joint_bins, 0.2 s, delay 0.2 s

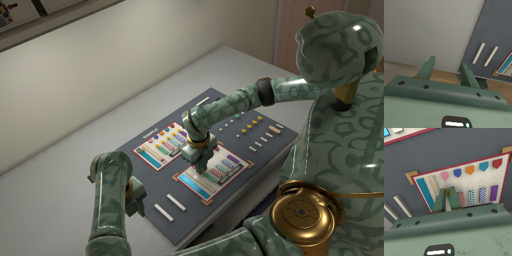R joints 68 15 -71 97 106 -128 135, 455 -29 29, 0 0 -100, -27 -96 0, 13. L joints 96 53 -90 104 121 -106 69, 494 270 109, 0 0 -100, -26 -96 0, 60. Torso joints 284. Base. Camera 35 591 893, 43 -60 -67, -85 -51 -8

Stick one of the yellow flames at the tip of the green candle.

126 127 128 127 125 130 126 28 128 128 128 128 128 128 128 139 128 128 128 128
